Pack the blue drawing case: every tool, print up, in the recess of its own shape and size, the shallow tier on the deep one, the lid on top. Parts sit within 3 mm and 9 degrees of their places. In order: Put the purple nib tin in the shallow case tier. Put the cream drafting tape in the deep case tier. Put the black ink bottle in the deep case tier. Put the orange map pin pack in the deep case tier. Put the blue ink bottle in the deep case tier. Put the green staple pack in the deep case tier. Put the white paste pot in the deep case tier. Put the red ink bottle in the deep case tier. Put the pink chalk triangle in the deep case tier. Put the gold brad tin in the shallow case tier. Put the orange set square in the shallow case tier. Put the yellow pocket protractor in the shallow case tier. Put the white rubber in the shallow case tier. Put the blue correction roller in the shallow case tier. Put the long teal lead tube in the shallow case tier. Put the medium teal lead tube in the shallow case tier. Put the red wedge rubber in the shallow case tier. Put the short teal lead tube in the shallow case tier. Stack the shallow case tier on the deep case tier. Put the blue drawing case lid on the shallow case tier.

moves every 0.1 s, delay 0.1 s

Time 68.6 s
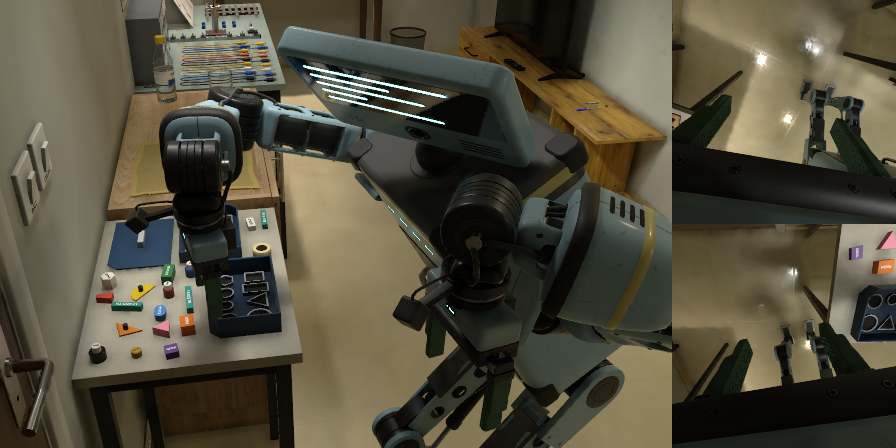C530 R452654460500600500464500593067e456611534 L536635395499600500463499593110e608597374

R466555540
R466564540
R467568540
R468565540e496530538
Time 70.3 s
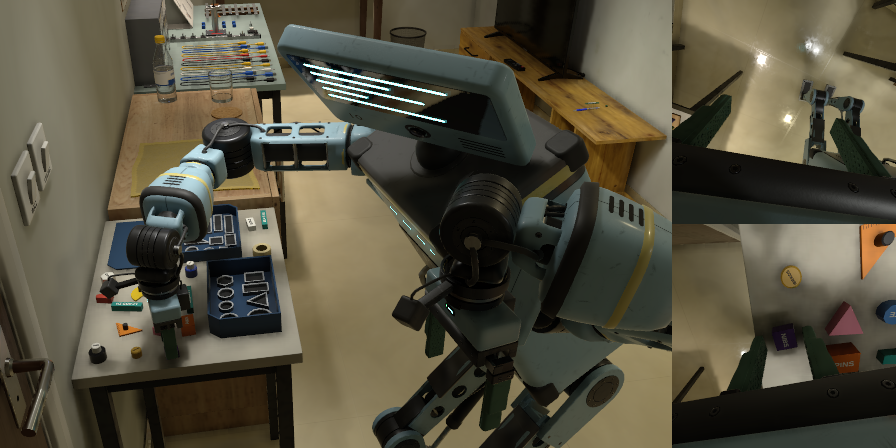C530 R426708494500600501465500594040e449640566 L536635395499600500463499593110e608597374

R500504500500500500460
R500501500
hold
hold
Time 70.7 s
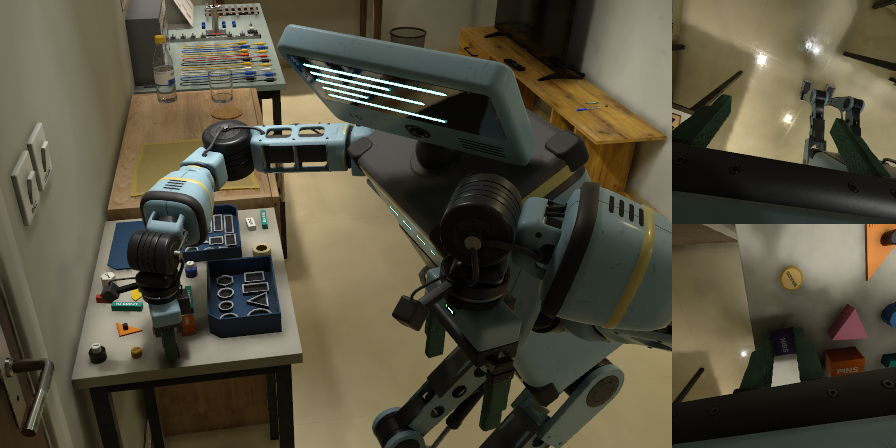C530 R426710494500600501465500594023e449641566 L536635395499600500463499593110e608597374

R500498500
R500489501
R500477502
R501467508
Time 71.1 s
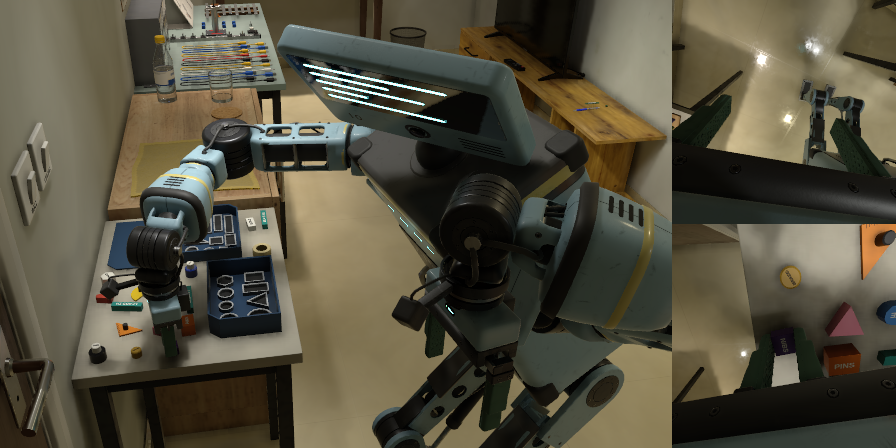C530 R426707494500600501465500594023e449640566 L535635395499600500463499593110e608597374

R501463517500501500500
R502475533500502500500
R503489547500503499500e510491545
R504498557500504499500
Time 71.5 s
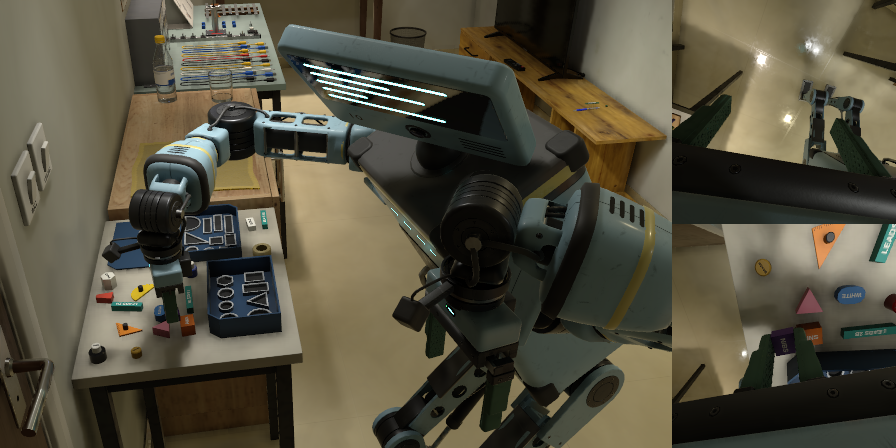C530 R427695505500600500467500594023e450635575 L536635394499600500463499593110e609597374

R504500560500504500500
R504501561500503500500
R504500562501503500500
R505500562501504500500
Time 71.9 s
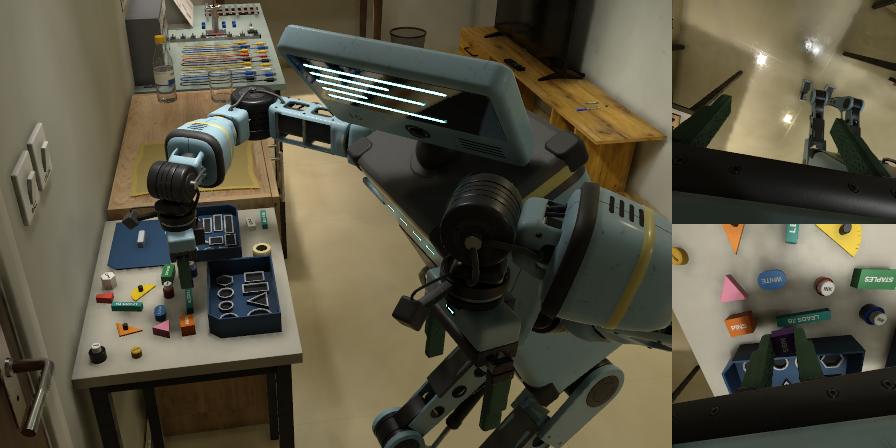C530 R429694530500600500472501596023e458634598 L536635395499600500463499593110e608597374

R505500561501504500500
R504500562500504499500
R504500562500504499500
R504501562501504500500
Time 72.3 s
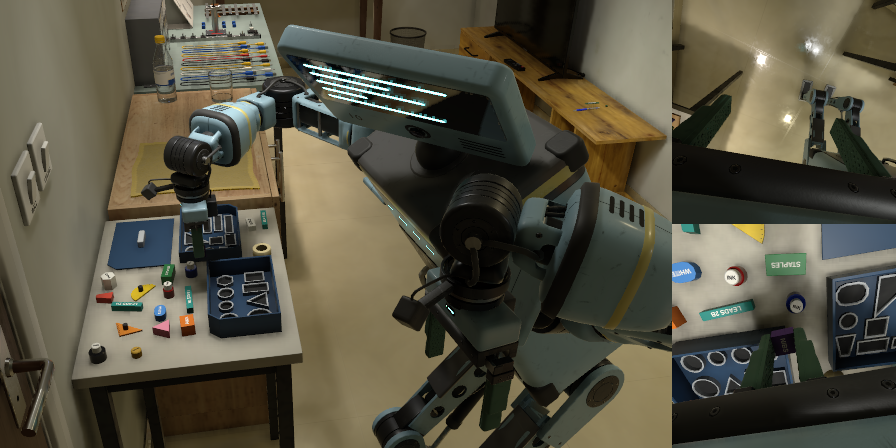C530 R431694557501600500477501597023e473636618 L536635395499600500463499593110e609597374

R505503560501503500500
R504510555501503500500
R503517546500503500500
R502519530
